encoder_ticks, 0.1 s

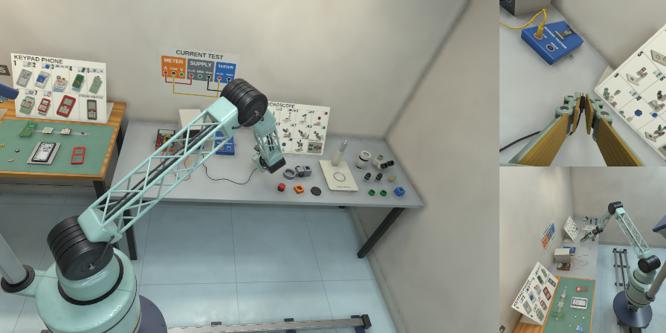R joints 43 55 96 98 40 1, 888 -508 794, 76 16 -63, 53 -71 46, 10. Torso joints 37. Base. Camera -419 -396 1940, 73 -5 -69, 10 -98 17
2539,2676,3145,3168,2504,2055,10,37,0,0,2048

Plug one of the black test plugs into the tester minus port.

2530,2667,3141,3130,2497,1946,0,37,0,0,2048
